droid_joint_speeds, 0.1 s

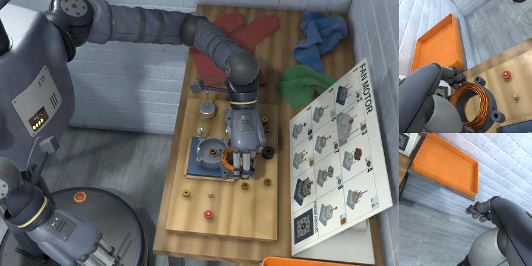R joints 98 76 -64 136 -96 93 -121, 405 -271 277, 0 0 -100, 100 0 0, 96, tips 15 -12 123, 21 106 124, 4 106 125, -13 107 122, -28 104 102. L joints 64 40 -53 99 80 -75 -12, 554 117 142, 1 0 -100, -47 88 0, 72, tips 15 -2 125, 24 -89 126, 6 -89 125, -10 -43 56, -22 -42 51. Torso joints 630. Camera 721 -523 1049, -24 58 -78, 92 38 0

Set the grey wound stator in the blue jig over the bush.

[-0.01, 0.01, -0.01, 0.01, -0.01, -0.01, 0.00, 0.00, 0.000, 0.000, 0.000, 0.000, 0.000, 0.000, 0.000, 0.000, 0.000, 0.000, 0.000, 0.000, 0.000, 0.000, 0.000, -0.11, 0.64, 0.08, 0.58, 0.52, 0.05, -0.35, 0.41, 0.000, 0.000, 0.000, 0.000, 0.000, 0.000, 0.000, 0.000, 0.000, 0.000, 0.000, 0.000, 0.000, 0.000, 0.000, 0.006]
